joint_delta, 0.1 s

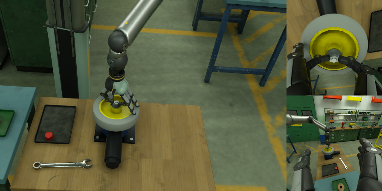R joints 48 48 -24 96 -65 42 139, 559 -124 552, 2 100 -7, 100 -1 8, 126, tips 0 -75 145, 23 74 147, 0 74 147, -23 74 147. L joints 92 68 -116 97 -66 -2 -155, 466 450 171, 0 1 -100, -6 -100 -1, 18, tips 0 18 129, 23 -85 142, 0 -17 132, -23 -86 142. Torso joints 893. Camera 1364 672 1108, -72 -9 -69, -21 97 9

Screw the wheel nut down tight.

R501500500500500500501500 L497500505497496502708504t500503500i500499499m500497499r500498500
